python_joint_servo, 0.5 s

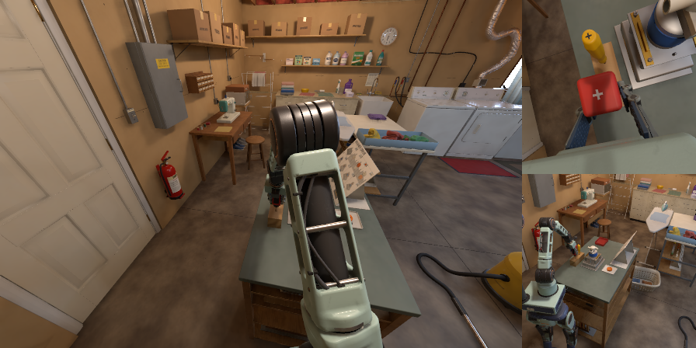R joints -10 35 -12 102 -1 22 21, 631 -27 152, 37 -11 -92, -32 -95 -1, 41. Torso joints 446. Base. Camera 8 125 741, 82 -10 -56, -12 -99 0
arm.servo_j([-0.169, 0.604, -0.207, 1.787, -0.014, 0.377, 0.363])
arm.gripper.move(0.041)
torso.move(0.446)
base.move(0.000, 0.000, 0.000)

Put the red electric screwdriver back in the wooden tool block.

arm.servo_j([-0.167, 0.619, -0.204, 1.792, -0.012, 0.356, 0.363])
arm.gripper.move(0.032)
